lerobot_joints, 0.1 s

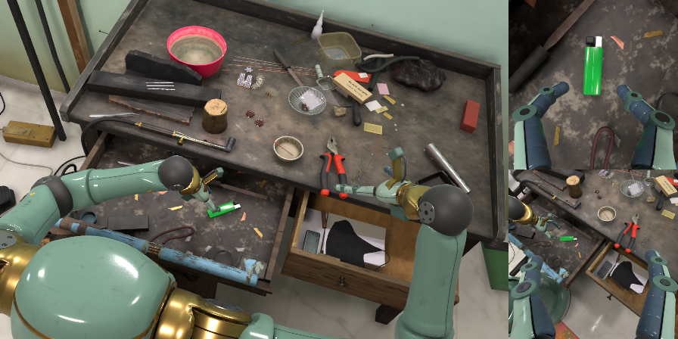R joints 42 81 22 106 113 -93 77, 378 -326 374, 59 49 -64, 64 -77 1, 83, tips 0 -50 96, 0 49 97. L joints 64 17 -63 106 -136 82 -68, 447 -66 66, 33 -38 -86, -76 -65 0, 40, tips 0 25 96, 0 -26 96. Torso joints 163. Camera -109 -190 979, 59 5 -81, 25 -96 13
{"right_j1.pos": 42.0, "right_j2.pos": 81.2, "right_j3.pos": 22.4, "right_j4.pos": 105.9, "right_j5.pos": 112.5, "right_j6.pos": -92.6, "right_j7.pos": 77.3, "right_grip.pos": 100, "right_thumb_x.pos": 0.0, "right_thumb_y.pos": -49.5, "right_thumb_z.pos": 96.4, "right_index_x.pos": 0.0, "right_index_y.pos": 49.0, "right_index_z.pos": 96.9, "left_j1.pos": 64.1, "left_j2.pos": 17.1, "left_j3.pos": -63.1, "left_j4.pos": 105.7, "left_j5.pos": -136.5, "left_j6.pos": 82.0, "left_j7.pos": -67.7, "left_grip.pos": 48, "left_thumb_x.pos": 0.0, "left_thumb_y.pos": 25.5, "left_thumb_z.pos": 96.3, "left_index_x.pos": 0.0, "left_index_y.pos": -25.5, "left_index_z.pos": 96.5, "t1.pos": 163.0}

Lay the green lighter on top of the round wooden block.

{"right_j1.pos": 42.0, "right_j2.pos": 81.3, "right_j3.pos": 22.3, "right_j4.pos": 106.0, "right_j5.pos": 112.5, "right_j6.pos": -92.6, "right_j7.pos": 77.3, "right_grip.pos": 100, "right_thumb_x.pos": 0.0, "right_thumb_y.pos": -49.5, "right_thumb_z.pos": 96.5, "right_index_x.pos": 0.0, "right_index_y.pos": 49.0, "right_index_z.pos": 96.9, "left_j1.pos": 64.0, "left_j2.pos": 17.0, "left_j3.pos": -63.3, "left_j4.pos": 105.2, "left_j5.pos": -136.6, "left_j6.pos": 81.6, "left_j7.pos": -67.9, "left_grip.pos": 45, "left_thumb_x.pos": 0.0, "left_thumb_y.pos": 23.5, "left_thumb_z.pos": 95.9, "left_index_x.pos": 0.0, "left_index_y.pos": -22.4, "left_index_z.pos": 96.0, "t1.pos": 163.0}
